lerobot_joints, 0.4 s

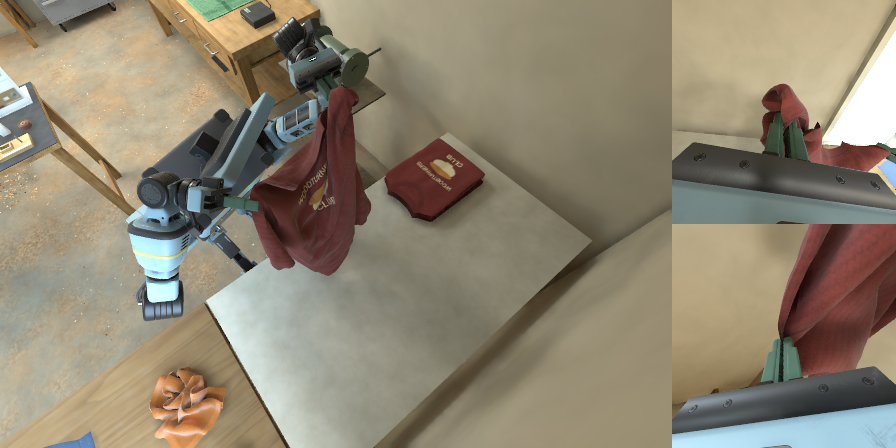R joints 144 25 -39 102 -121 89 -10, 495 -91 621, 88 47 -12, -37 50 -78, 2. L joints 155 25 -36 78 61 -93 25, 515 188 706, 92 -36 -16, -36 -93 -1, 5. Torso joints 334. Base. Camera 897 -256 1215, -34 34 -88, 79 61 -7
{"right_j1.pos": 144.1, "right_j2.pos": 25.1, "right_j3.pos": -38.9, "right_j4.pos": 101.6, "right_j5.pos": -120.8, "right_j6.pos": 88.6, "right_j7.pos": -9.8, "right_grip.pos": 2, "left_j1.pos": 154.9, "left_j2.pos": 25.3, "left_j3.pos": -35.7, "left_j4.pos": 78.3, "left_j5.pos": 60.8, "left_j6.pos": -93.3, "left_j7.pos": 25.1, "left_grip.pos": 4, "t1.pos": 333.9, "forward.pos": 0.0, "left.pos": 0.0, "turn_left.pos": 0.0}

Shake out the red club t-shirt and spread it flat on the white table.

{"right_j1.pos": 155.2, "right_j2.pos": 22.6, "right_j3.pos": -44.6, "right_j4.pos": 91.0, "right_j5.pos": -123.7, "right_j6.pos": 91.1, "right_j7.pos": -23.2, "right_grip.pos": 0, "left_j1.pos": 148.5, "left_j2.pos": 29.7, "left_j3.pos": -33.1, "left_j4.pos": 87.2, "left_j5.pos": 65.2, "left_j6.pos": -92.4, "left_j7.pos": 26.4, "left_grip.pos": 0, "t1.pos": 334.3, "forward.pos": 0.0, "left.pos": 0.0, "turn_left.pos": 0.0}
